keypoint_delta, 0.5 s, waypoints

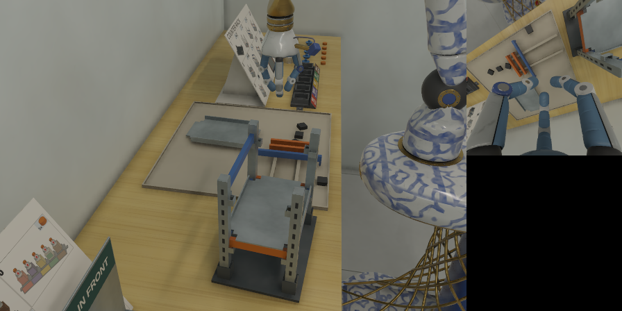R 112 453 991, 5 100 2, -93 6 -37, 24, tips 0 -20 147, 17 10 147, -17 10 147. Base. Camera 749, 0 55 84, 100 0 0

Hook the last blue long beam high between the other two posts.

R534586566479500525513501495t500500500i499500500m500501499
